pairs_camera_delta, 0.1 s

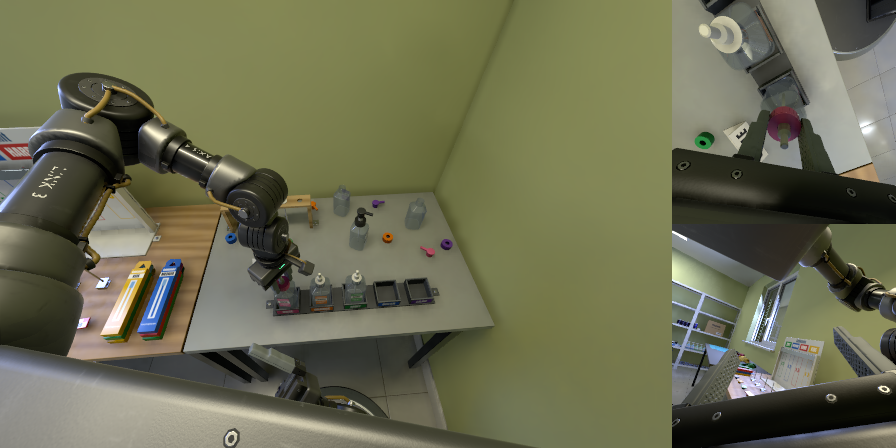R -154 249 386, -82 -53 -22, 52 -85 9, 110. L -136 148 639, 0 64 77, -61 61 -51, 34. Base. Head 9 51. Camera 721, 0 -64 -77

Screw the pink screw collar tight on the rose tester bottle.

R: position x=+0 y=+0 z=+0 | L: position x=+1 y=+0 z=+0 rotation rx=+0.0 ry=+5.5 rz=+5.9 grip=-6
